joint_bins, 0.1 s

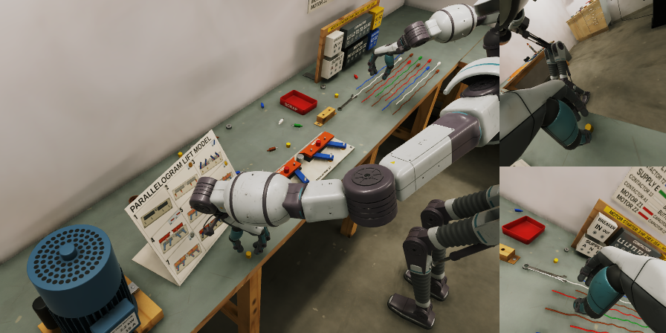R joints 114 79 -99 136 -137 71 -101, 583 -332 154, 0 1 -100, 97 -22 0, 39, tips 21 28 153, 34 87 155, 9 88 154. L joints 89 79 -78 64 110 -104 -153, 484 759 48, 1 0 -100, 72 69 0, 30, tips 21 -33 154, 34 -83 155, 9 -83 154. Torso joints 422. Base. Camera -5 1363 1085, 47 -58 -67, -78 -63 0

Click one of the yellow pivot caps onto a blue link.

128 128 128 128 128 128 128 83 128 128 128 128 128 128 128 128 128 126 127 128 126 128 130 127 63 128 128 128 128 128 128 128 128 128 128 128 128 128
